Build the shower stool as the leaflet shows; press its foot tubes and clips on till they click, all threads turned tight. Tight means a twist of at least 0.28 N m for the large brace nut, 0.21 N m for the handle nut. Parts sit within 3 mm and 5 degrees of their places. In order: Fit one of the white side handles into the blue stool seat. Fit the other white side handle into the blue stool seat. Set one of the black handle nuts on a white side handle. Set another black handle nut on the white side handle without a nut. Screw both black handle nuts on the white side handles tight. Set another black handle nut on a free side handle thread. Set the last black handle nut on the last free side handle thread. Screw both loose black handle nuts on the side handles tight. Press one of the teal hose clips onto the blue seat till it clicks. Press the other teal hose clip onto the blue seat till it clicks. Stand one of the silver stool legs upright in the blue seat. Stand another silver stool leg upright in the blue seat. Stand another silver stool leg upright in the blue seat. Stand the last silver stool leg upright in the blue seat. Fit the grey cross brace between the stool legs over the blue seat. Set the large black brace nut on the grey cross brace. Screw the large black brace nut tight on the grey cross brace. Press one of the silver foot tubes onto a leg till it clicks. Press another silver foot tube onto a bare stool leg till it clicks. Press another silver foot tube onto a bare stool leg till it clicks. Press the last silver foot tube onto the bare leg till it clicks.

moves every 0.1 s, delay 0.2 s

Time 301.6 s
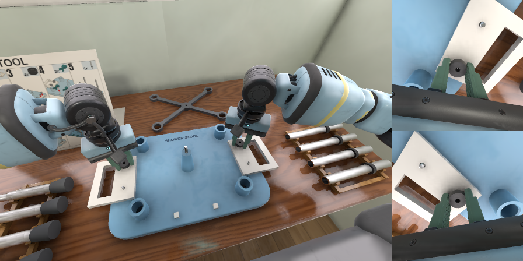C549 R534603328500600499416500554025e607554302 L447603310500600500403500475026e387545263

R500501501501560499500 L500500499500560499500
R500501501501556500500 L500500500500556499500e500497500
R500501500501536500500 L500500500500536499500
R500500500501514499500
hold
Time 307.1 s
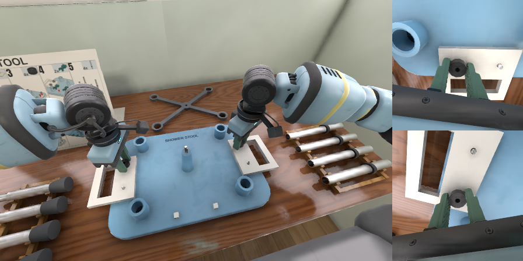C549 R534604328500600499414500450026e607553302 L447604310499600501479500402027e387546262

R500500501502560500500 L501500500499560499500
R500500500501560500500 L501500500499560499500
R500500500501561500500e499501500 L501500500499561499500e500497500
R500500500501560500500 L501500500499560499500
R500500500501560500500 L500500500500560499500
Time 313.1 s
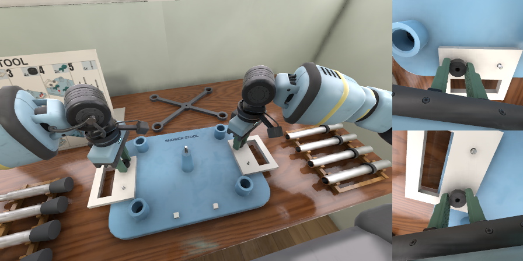C549 R534604328500600499414499450027e607553302 L447604310499600500479500402026e387546262

R500500501502560500500 L501500500500560499500e501496501
R500500501501561499500 L501500500500560499500
R500500501501561499500e499501501 L501500500500560499500
R500500500501560500500 L501500500500560499500
R500500500501560500500 L501500500500561499500
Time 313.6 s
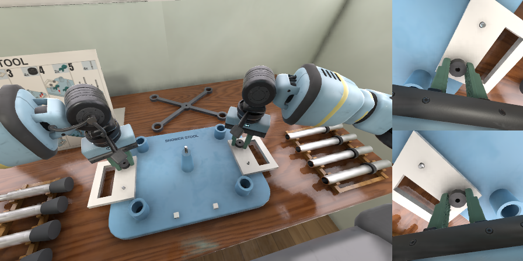C548 R534604328500600500417500555027e607554302 L447604310499600500403499475026e387545263

R500500500501560500500e499502500 L500501500500561499500e500498499
R500500500501556500500 L500501500499556499500
R500500500501536500500 L500501500499535499500
L500500500499513499500
R500500500501502499500
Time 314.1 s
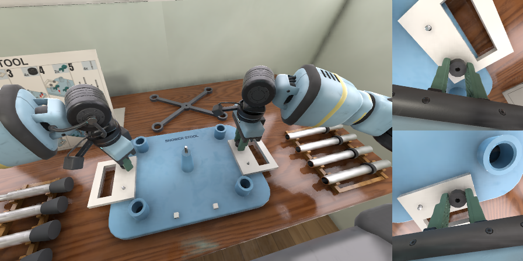C549 R534604328500600499497501600027e607556302 L447604310499600500424499565026e387545263

hold
hold
R500500500501499500510 L500500500500499499510
R500499500501495500500 L500500500500496499500
R500499500500475500500 L500500500499482500500
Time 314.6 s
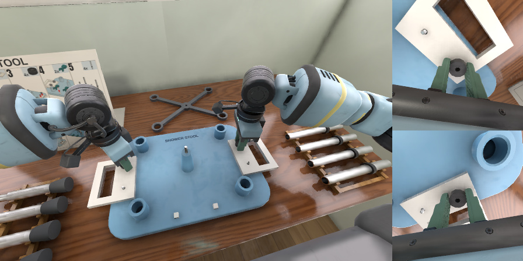C549 R534604328500600499499501600031e606556302 L447604310500600500425500566030e387545262

R500500501500453500500e500495501 L500500500499466500500
R500500501500442500500 L501500500500458500500
R500500500500441500500 L500500499500457501500e500498500
R500500499499440499500 L500500499500456501500
R500500500499440499500 L500500500500456500500
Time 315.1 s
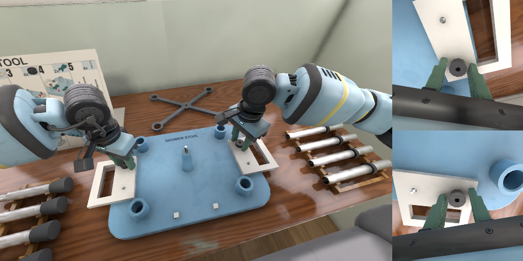C549 R534603328500600500428500570037e607554302 L447604310500600500401500515036e387545262

R500500500499440500500e500496501 L500500500500457500500
R500500500499440500500 L500500500500457500500
R501500500499440500500 L500499500500457501500e500499500
R500500500499440500500 L500500500500457501500
R500500501500440500500 L500500500500456500500
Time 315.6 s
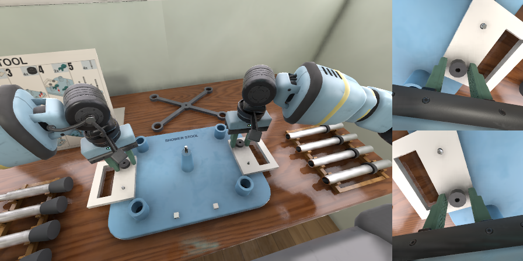C549 R534603328500600500406500467037e607553302 L447603310500600500421500439036e387545262

R500500500500440500500e501497500 L500501500500456500500
R500500500499440499500 L499499501500457500500
R500500500499440499500 L500499500500457500500e500498500
R500500500499440500500 L500500500500456500500
R500500500500441500500e501496500 L500500500500457501500
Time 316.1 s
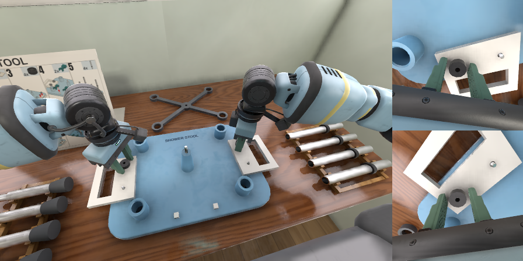C549 R534603328500600500488500401037e607552303 L447603310500600500489500401036e387546262

R500500500500441500500 L500500500499457501500
R500500500499440500500 L500500500500457500500
R500500500499440500500 L500500500500457500500
R500500500500440499500e500496501 L500500500500457500500e501499500
R500500500500440499500 L500500500500456501500
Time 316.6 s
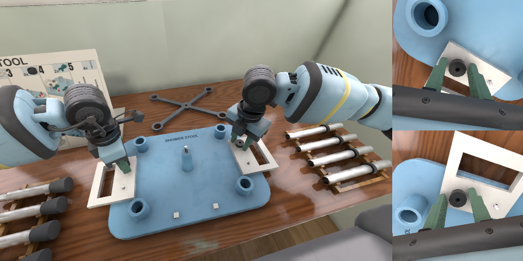C549 R534603328500600500583500444037e607551303 L447603310500600500563500422036e387547262

R500499500499440500500 L500500500500456501500
R500500500499440500500 L500501500500457500500
R500500500499440500500e501496500 L500500500500457500500
R500500500499440500500 L500500500500456500500
R500500500499444500500 L500500500500459501500
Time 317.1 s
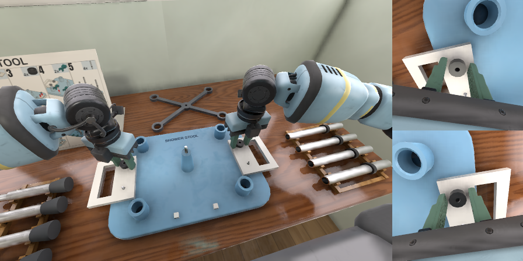C549 R534603328500600500587500549037e607549303 L447603310500600500600500492036e387547262

R500500500500464500500 L500500500500474501500
R500500500500490500463 L500500500500493500464e500497500
R500500500500522500500 L500500500500516499500
R500500500501547500500e500499500 L500500500500534500500
R500500500501558500500 L501500500500542500500
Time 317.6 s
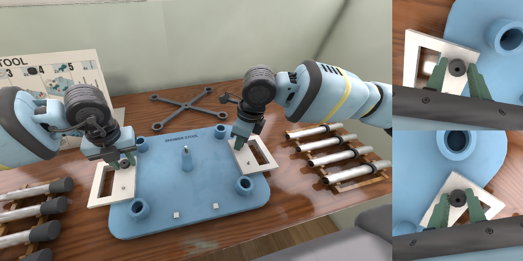C549 R534604328500600500561500579026e607550303 L447604310500600500598500521026e387547262

R500500500501560500500 L501500500500544499500
R500500500501560500500e500501500 L501500500500544499500
R500500500501560500500 L500500500500544499500
R500500500501560500500 L500500500500544499500e501497501
R500500500501560500500 L501500500500544499500
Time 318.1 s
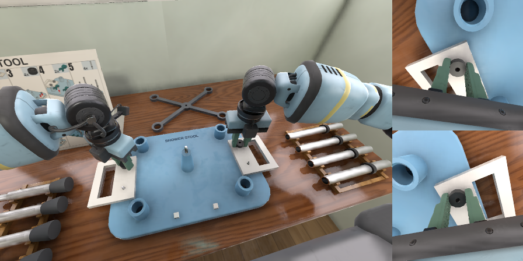C549 R534604328500600500598500483026e607550303 L447604310499600500584501445025e387547262

R500500500501560500500e500501500 L501500500500543499500
R499500500501561501500 L501500500499543499500
R499500500501560501500 L500500500499544499500
R499500500501560501500e500501500 L501500500499544499500
R499500500501560500500 L501500500499544499500e501497501
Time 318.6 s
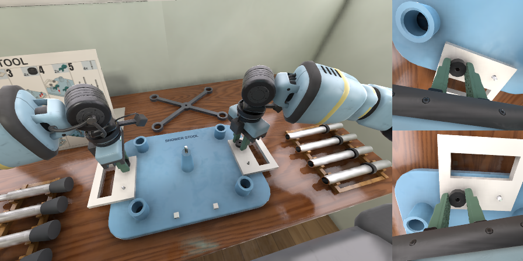C549 R534604328500600500528499404026e607552303 L447604310499600500518501402025e387546262

R499501500502560500500 L501500500499543499500
R499501500502560500500 L501501500499543499500
R500501500501560500500e500502500 L501501500499544499500
R500501500501560500500 L500501500499544499500
R500501500501560500500 L500501500499544499500
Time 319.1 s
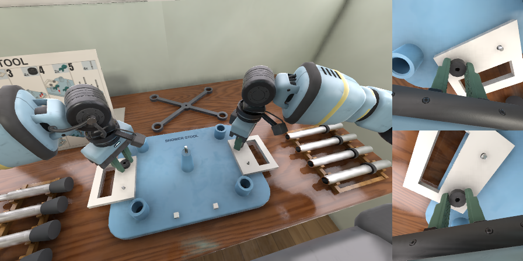C548 R534604328500600499427500432026e607552303 L447604310499600501442500419025e387546263

R500501500501560500500 L500501500499544499500e500497500
R500501500501558500500 L500501500499542499500
R500500500500480500500 L500500500500486500500
R500500500499456500500
hold
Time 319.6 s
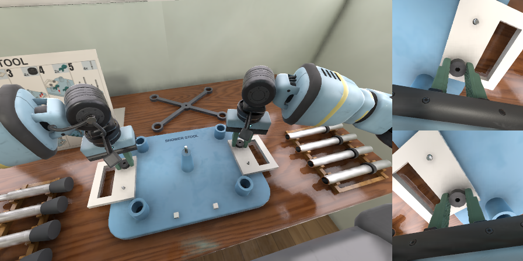C549 R534604328500600500400500503026e607554302 L447604310500600500409500459025e387545263

hold
hold
R500500500500521500500
R500500500501541500500e500499500
R500500500501549500500
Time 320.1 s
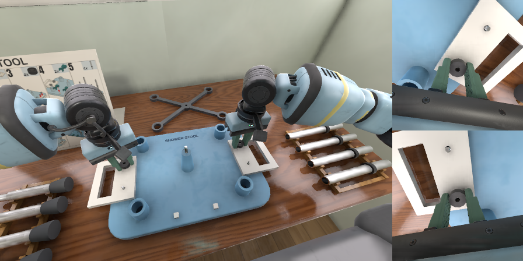C549 R534604328500600499401500485026e607554302 L447604310500600500417500444025e387545262

R500500500501549500500
R500500500501549500500
R500500500501550501500e500501500
R500500500501550501500
R500500500500492500500 L500500500500500500500
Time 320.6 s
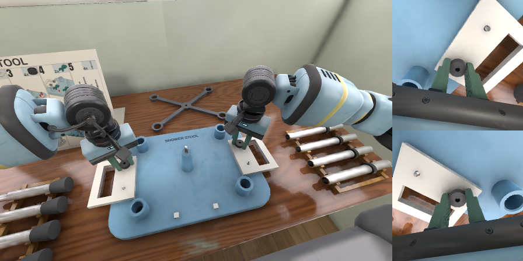C549 R534603328500600500426500568026e607555302 L447603310500600500417500444025e387545262

hold
hold
hold
hold
R500500500500505500500 L500500500500506500500
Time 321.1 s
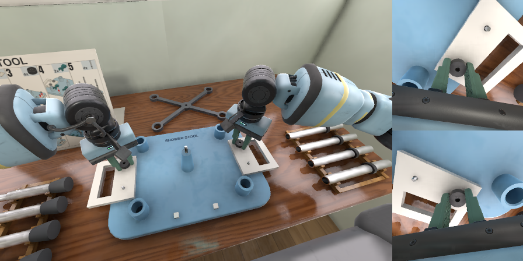C549 R534603328500600500423500563025e607555302 L447603310500600500417500444025e387545262

R500500500500511500500 L500500500500513500500
R500500500500516500500 L500500500500517500500
R500500500500516500500 L500500500500516500500
R500500500500511500500 L500500500500510500500
L500500500500505500500
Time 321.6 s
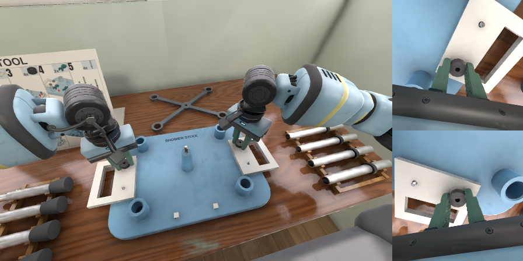C549 R534603328500600500434500575025e607556302 L447603310500600500408500460025e387545262

hold
hold
R500500500500503500520 L500500500500502500520
hold
hold
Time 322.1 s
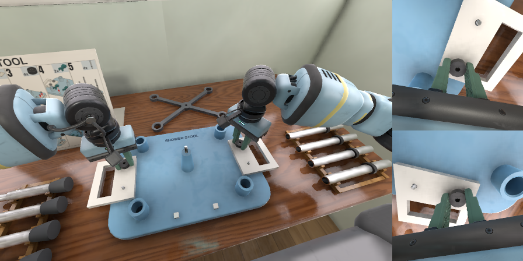C549 R534603328500600500436500577025e607556302 L447603310500600500407500463031e387545262

hold
R501492502500499500500 L497491499500499500500
R503477506500496500500 L491477499500495500500
R508473518500487500500 L477473498500486500500
R515483535499474500500 L457483495500475500500
